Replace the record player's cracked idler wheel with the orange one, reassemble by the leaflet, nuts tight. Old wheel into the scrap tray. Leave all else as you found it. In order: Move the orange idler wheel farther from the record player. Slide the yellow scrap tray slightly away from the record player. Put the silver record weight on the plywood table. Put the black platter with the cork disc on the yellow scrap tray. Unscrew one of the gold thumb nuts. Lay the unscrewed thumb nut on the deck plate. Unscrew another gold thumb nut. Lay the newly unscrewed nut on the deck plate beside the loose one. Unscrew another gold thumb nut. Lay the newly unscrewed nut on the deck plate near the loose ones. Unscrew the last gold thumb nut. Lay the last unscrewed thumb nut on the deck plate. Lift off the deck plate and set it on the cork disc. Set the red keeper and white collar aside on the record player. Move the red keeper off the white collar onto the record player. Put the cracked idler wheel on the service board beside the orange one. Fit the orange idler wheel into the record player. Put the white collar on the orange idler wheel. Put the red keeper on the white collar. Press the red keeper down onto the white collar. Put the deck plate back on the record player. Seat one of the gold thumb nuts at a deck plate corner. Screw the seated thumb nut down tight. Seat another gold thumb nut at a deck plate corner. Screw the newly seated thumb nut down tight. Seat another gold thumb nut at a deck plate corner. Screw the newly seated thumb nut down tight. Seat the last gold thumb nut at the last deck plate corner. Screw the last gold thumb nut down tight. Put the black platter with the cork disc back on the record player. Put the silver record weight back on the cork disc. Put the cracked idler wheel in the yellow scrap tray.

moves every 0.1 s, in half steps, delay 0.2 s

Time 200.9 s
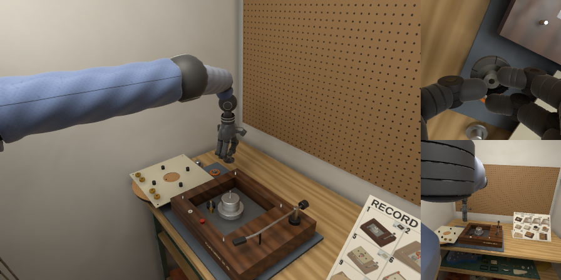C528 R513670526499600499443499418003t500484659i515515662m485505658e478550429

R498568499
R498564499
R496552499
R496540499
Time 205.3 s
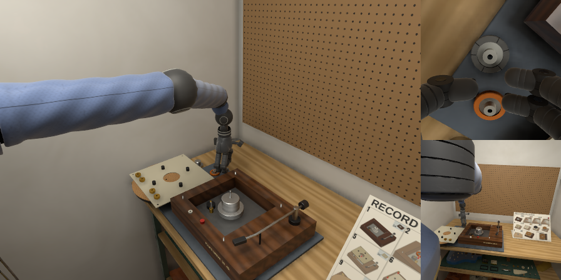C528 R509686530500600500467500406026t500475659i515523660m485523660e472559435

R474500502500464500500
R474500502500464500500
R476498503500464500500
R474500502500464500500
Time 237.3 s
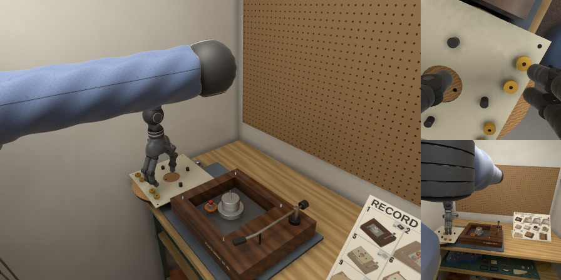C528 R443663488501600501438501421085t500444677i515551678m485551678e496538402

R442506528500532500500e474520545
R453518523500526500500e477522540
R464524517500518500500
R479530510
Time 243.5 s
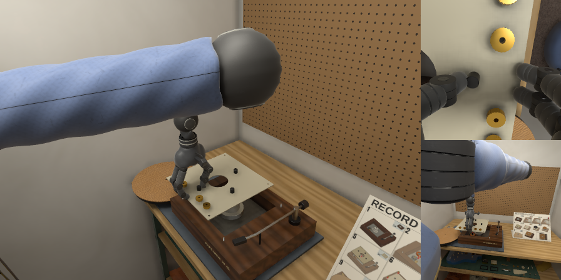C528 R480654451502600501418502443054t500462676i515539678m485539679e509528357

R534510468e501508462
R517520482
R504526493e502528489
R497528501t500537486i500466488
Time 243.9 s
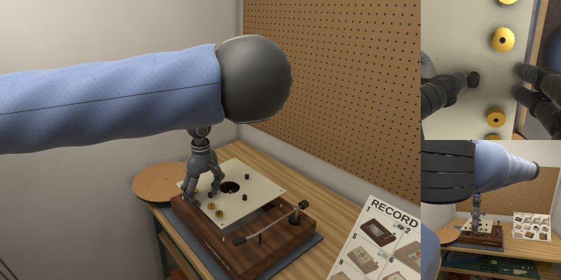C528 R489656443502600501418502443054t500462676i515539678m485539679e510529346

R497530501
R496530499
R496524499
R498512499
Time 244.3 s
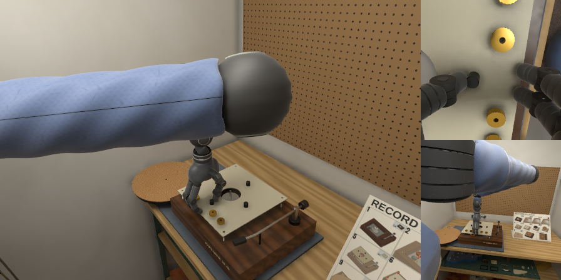C528 R489663443502600501418502443054t500462676i515539678m485538679e510534346

hold
hold
R496494499503500495500
hold
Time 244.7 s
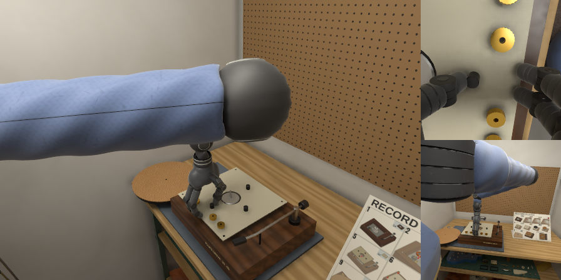C528 R489667443502600501418502443054t500462676i515539678m485539679e510536347

R497500501
R496504502
R494506501
R496504499
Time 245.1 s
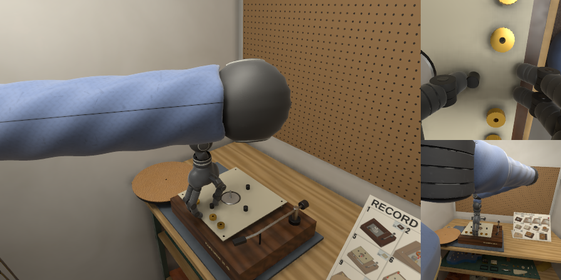C528 R489667443502600501418502443054t500462676i515539678m485538679e510536347

R498506499
R497506501
R497506501
R497506501
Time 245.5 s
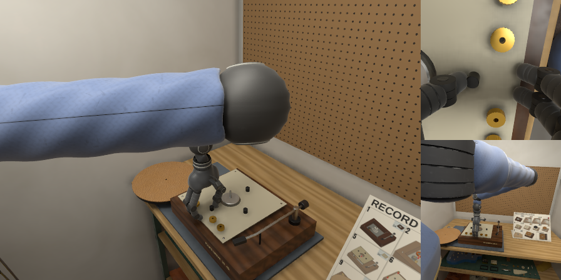C528 R489670443502600501418502443054t500462676i515539678m485538679e510538347

R497506498
R496506499
R497494501
hold
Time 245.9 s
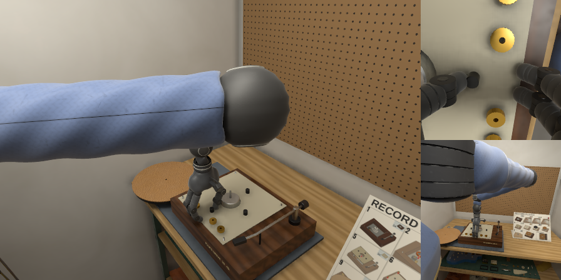C528 R489672443502600501418502443054t500462676i515539678m485538679e510539348

hold
hold
hold
hold
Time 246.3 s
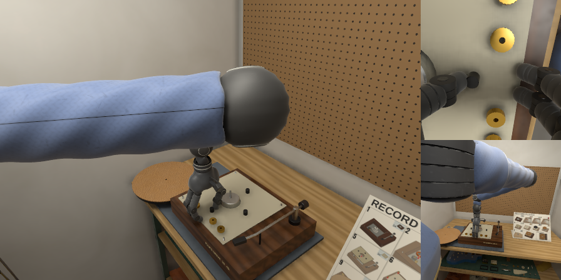C528 R489672443502600501418502443054t500462676i515539678m485538679e510539348

R498496499502500497500
R498496499500500500500
hold
hold
R497496501
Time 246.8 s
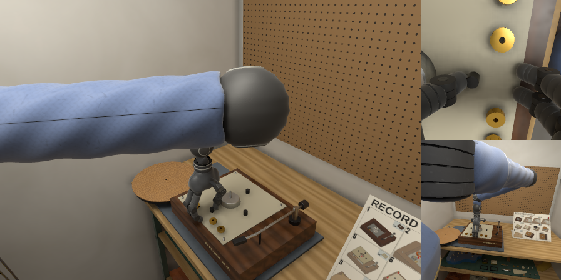C528 R489672443501600500418501443054t500462676i515539678m485538679e510539348

hold
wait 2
R497500501500500500500t500519495i500482496m500482496
Rt500499500i500499500m500499500
Rt500498500i500501500m500501500
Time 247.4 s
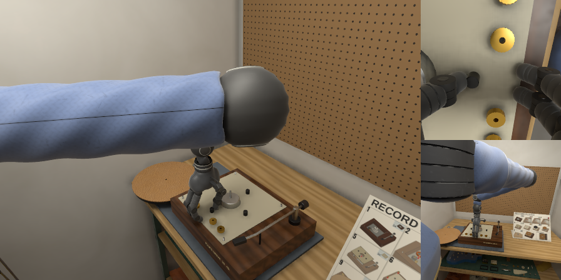C528 R489672443500600500418500443054t500462676i515539678m485538679e510539348

Rt500497500i500503500m500503500
R497500498500500500500t500497500i500505500m500505500
Rt500494501i500506500m500507500
Rt500493501
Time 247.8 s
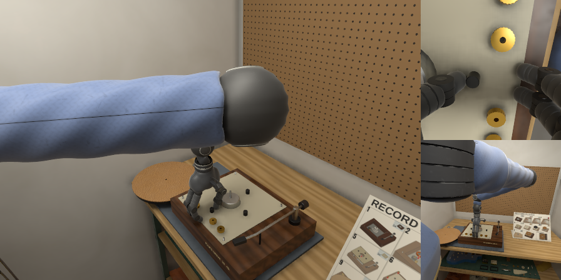C528 R489672443500600500418500443058t500459676i515540679m485539679e510539349

R497500501t500493501
Rt500495500m500501499
Rt500496500
hold
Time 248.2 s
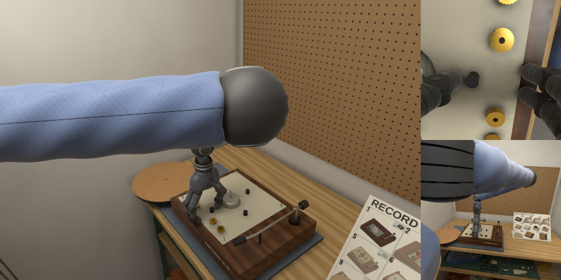C528 R489672443500600500418500443070t500453677i515545679m485546679e510539348

Rt500499500
R497494501
R497484501t500501500
R497472501t500502500
R498462499
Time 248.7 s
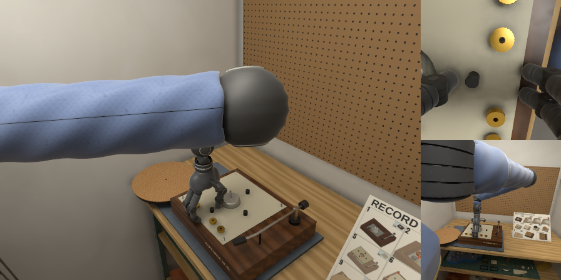C528 R489671443500600500418500443073t500450676i515545679m485546678e510539348

R498466499t500502500
hold
R496498499
hold
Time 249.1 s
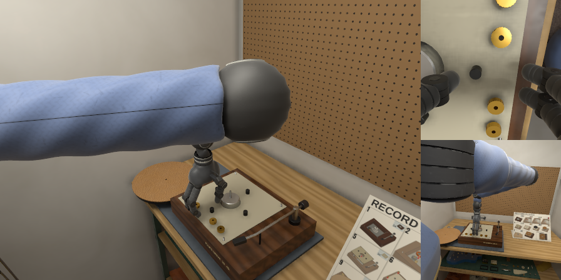C528 R489665443500600500418500443071t500452676i515545679m485546678e510536347

hold
R479498524t500508500i500491499m500492500
R459498550t500512500i500488499m500488500e497500554
R446498569t500512500i500488500m500488500e493498578
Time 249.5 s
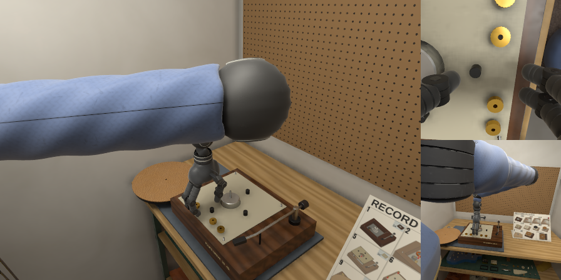C528 R489664443500600500418500443071t500452677i515545679m485546678e510536347

R441498576501502498500t500511500i500490500m500488500e488498589
R448500566t500509498i500493499m500493499
R462506549t500503500i500497500m500498500
R479518524t500508498i500494499m500494499
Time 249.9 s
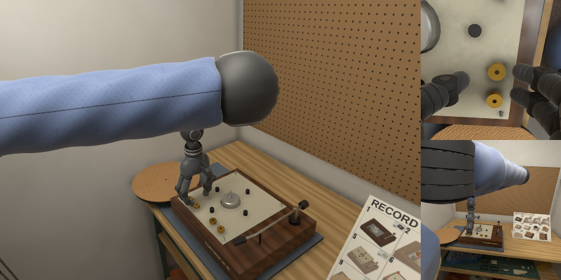C528 R479664456500600500418500443045t500465677i515533678m485533678e508536362

R492524509t500518494i500486496m500486496
R496518499t500504500i500497500m500497500
Rt500494502i500504501m500503501
hold
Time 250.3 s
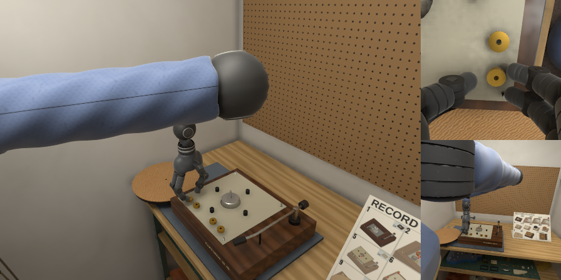C528 R474667463501600500418501443026t500476674i515525677m485525677e507538370

Rt500493502m500504501
R498502499t500503501i500497501m500497501
R494506498
R489510498t500505500m500496500
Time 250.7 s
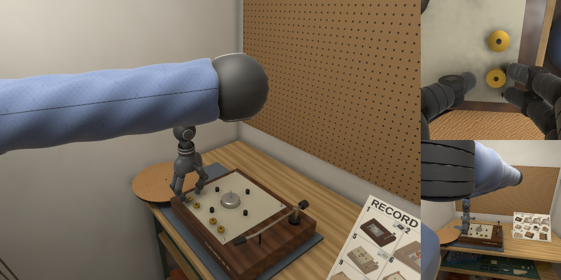C528 R474668463501600501418501443034t500471676i515528677m485527678e507539370

R489514498t500505500i500495500m500495500
R494516498t500505500i500494500m500495500
Rt500505500m500495500
Rt500505500i500494500m500495500
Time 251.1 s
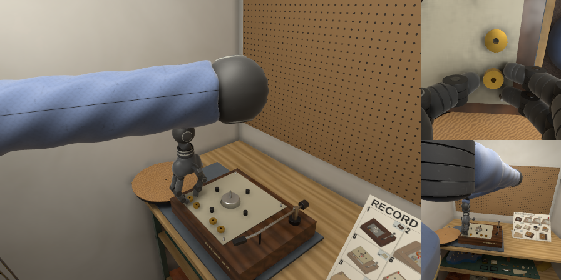C528 R473670463501600501418501443025t500476677i515524678m485523678e507540371

Rt500505500i500495500m500495500
Rt500501500i500494500m500495500
Rt500503499i500498499m500498499
Rt500509496i500494497m500494497
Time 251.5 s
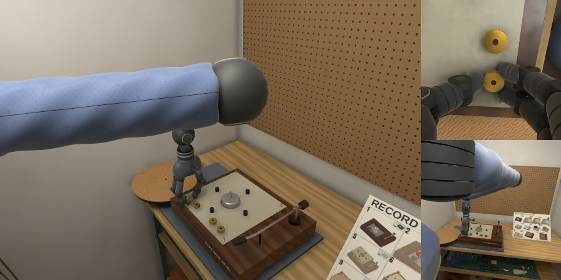C528 R473671463501600501418501443014t500481677i515517679m485518679e507541371

Rt500515494i500491496m500491496
Rm500490496
Rt500514494i500490496m500490496
R497498501
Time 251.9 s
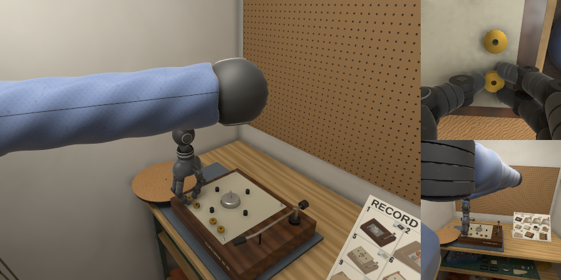C528 R473671463501600501418501443011t500483676i515516678m485517678e507541371

R493486503t500513495
R487474508
R473476523
R458490534e489494545
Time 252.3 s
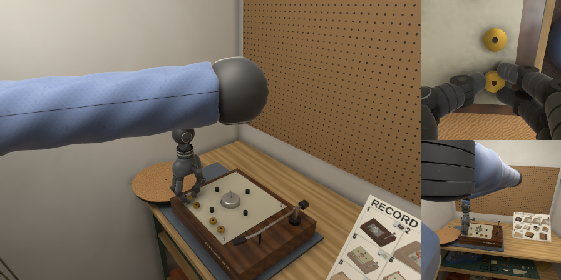C528 R472669463501600501418501443011t500483676i515516678m485517678e507540371

R460500533e488498545
R469502525e494504534
R482500512e499502516
hold
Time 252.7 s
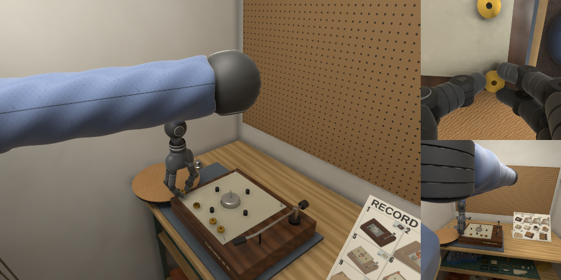C528 R466667469501600500418501443011t500483676i515516678m485517678e505539378

hold
hold
R499500497
R502500494
R504500491
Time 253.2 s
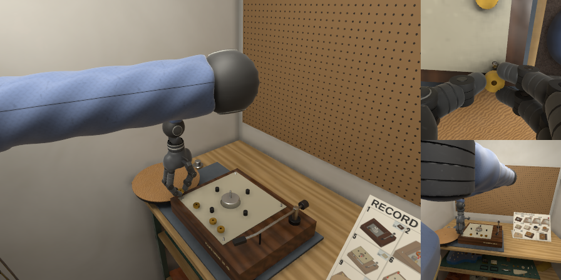C528 R464668470501600501418501443011t500483676i515516678m485517678e505539380

R502500489
R502500489
R501500491
R503500492
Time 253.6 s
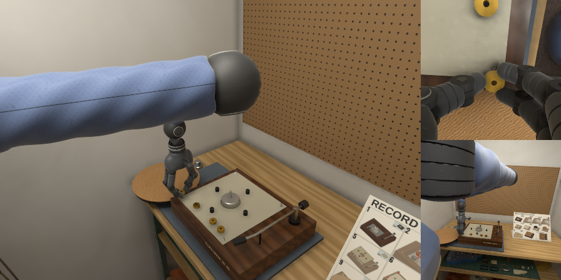C528 R465668468501600501418501443011t500483676i515516678m485517678e505539378

R501504496
R499510497
R498512499
R497512501
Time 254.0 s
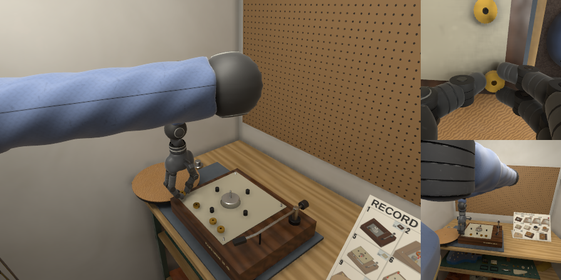C528 R466668467501600501418501443011t500483676i515516678m485517678e506539377

R496510499
hold
hold
Rt500511495i500492497m500491497
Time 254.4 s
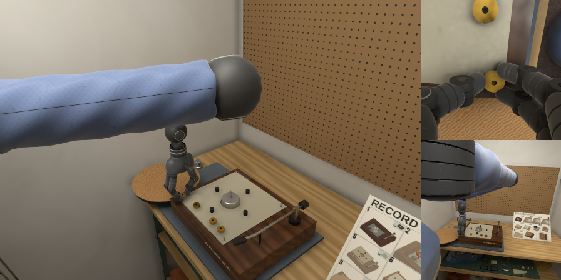C528 R466671467501600501418501443011t500483676i515516678m485517678e505541377

Rt500505498i500496499m500496499
Rt500499500i500501500m500501500
Rt500498500i500502500m500502500
Rt500497500i500503500m500503500
Rt500497500i500504500m500504500
Rt500493500i500508500m500508500
Rm500506500
hold
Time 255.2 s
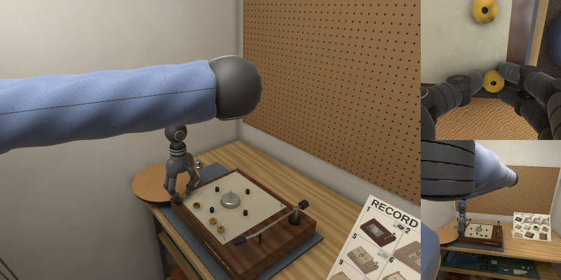C528 R466671467501600501418501443018t500479677i515519678m485520678e505541377

Rm500501500
hold
R483496510
R468492522
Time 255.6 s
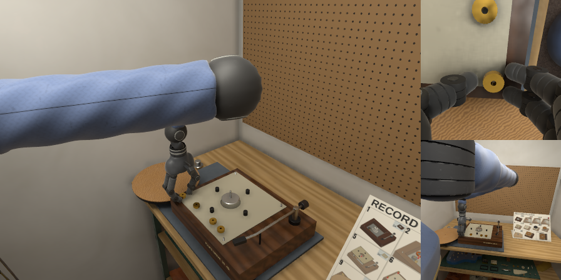C528 R466671467501600501418501443030t500473677i515526678m485526678e505541377

R460494519
R461496505
R493498461e511494469
R535498420e524490415
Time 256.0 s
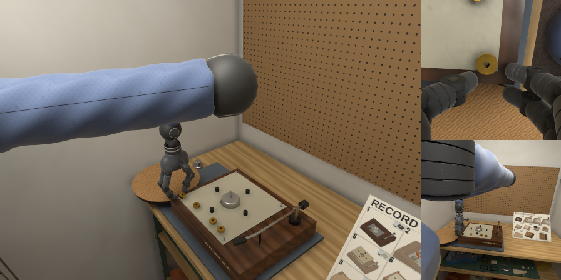C528 R460670470501600500418501443030t500473677i515526678m485526678e504541381

R563500439e521494422
R567510494t500502500e507500476
R522504563
R460502594
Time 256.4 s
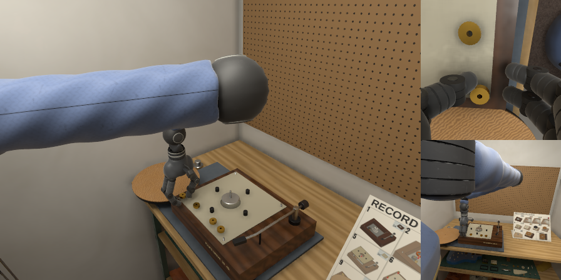C528 R468669460501600501418501443030t500473677i515526678m485526678e507540370

R431500562
R433500503m500496499
R479500438i500496500m500499500e514496454
R531500405e525492406
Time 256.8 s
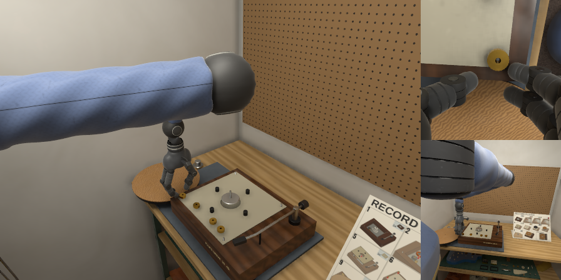C528 R462670473500600500418500443031t500473677i515528678m485526678e504541383

R561500438t500501500i500499500e518496423
R564508495e508502474
R519502564e488498550
R460500594
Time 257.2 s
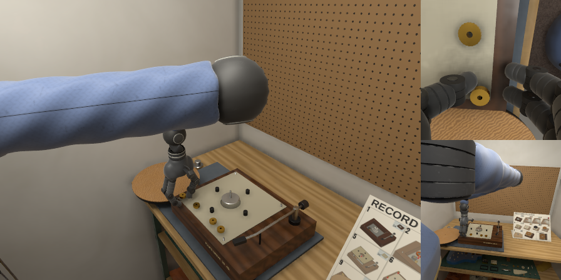C528 R468669460501600501418501443030t500473677i515525678m485526678e507540370

R431500562m500493499
R434500501
R479502435i500496499m500499500
R529500404e526494404
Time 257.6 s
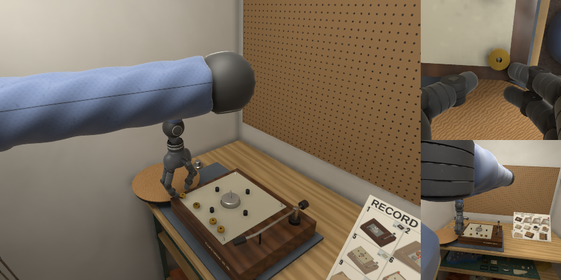C528 R462669473501600500418500443031t500473677i515528679m485526678e504540383

R561500438
R563508497t500505499
R519502564t500501500
R460500594
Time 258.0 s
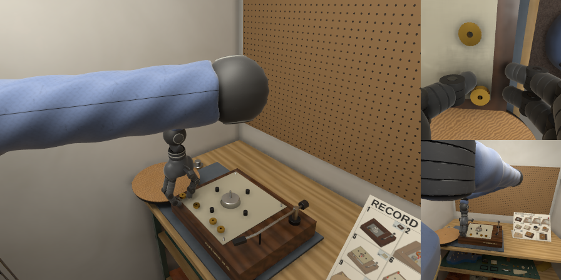C528 R468670460501600501418501443031t500472677i515526678m485525678e507540370

R431500562m500493498e479506577
R434500501m500496499e494502523
R478500437e516500455
R530498406e526498404
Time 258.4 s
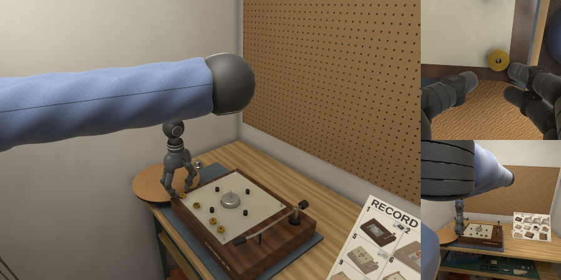C528 R462670473501600500418500443031t500473677i515527678m485526678e504541383

R561500438e521496420
R564510495t500504499e507498476
R519504564
R460500594
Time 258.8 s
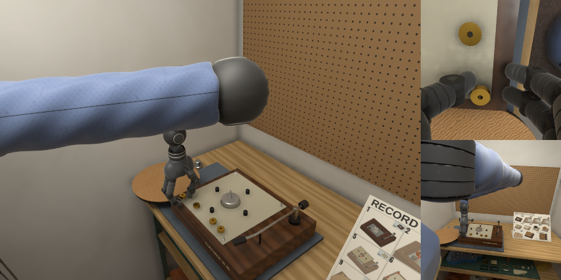C528 R468670460501600501418501443031t500472677i515526678m485525678e507540370

R430500564
R434500501
R479500438m500499500e514498454
R530498406e528490405
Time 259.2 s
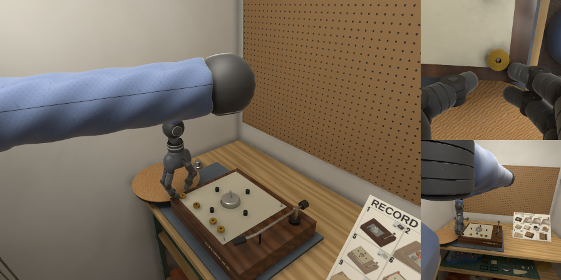C528 R462670473500600500418500443031t500473677i515527678m485526678e504541383

R560500437e519494421
R564510495e508502474
R519502564e489504548
R460500594e475502597
